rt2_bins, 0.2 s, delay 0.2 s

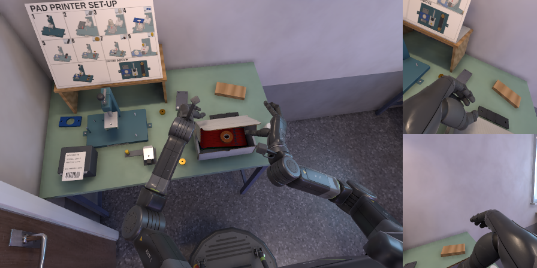R 518 -64 282, 76 30 -58, 61 -65 46, 96, tips 15 -12 123, 21 106 124, 4 106 125, -13 107 122, -28 104 102. L 640 111 165, 27 -72 -64, -81 -53 25, 16, tips 15 -31 124, 21 -62 125, 4 -63 125, -13 -63 122, -27 -65 110. Base. Camera 125 240 1004, 44 -12 -89, -17 -98 5

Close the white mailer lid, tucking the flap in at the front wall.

0 140 138 134 102 121 140 0 128 128 128 128 128 128 128 128 128 128 128 128 128 128 128 134 98 116 133 137 102 213 128 128 128 128 128 128 128 128 128 128 128 128 128 128 128 128 128 128
